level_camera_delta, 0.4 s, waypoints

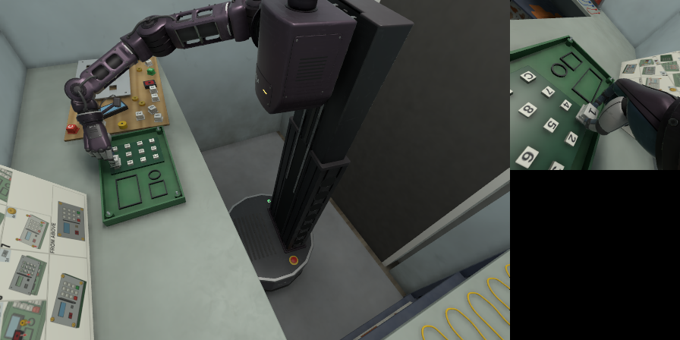R -398 587 510, 0 100 0, 40 0 -92, 11, tips 12 24 104, 13 56 105, 5 37 53, -9 35 47, -18 35 43. Base. Camera 1501, 5 77 64, 100 -7 0

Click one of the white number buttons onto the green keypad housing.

R500509500500500500489t502513496i502486496m500500500r500500500l501499501 B500500500
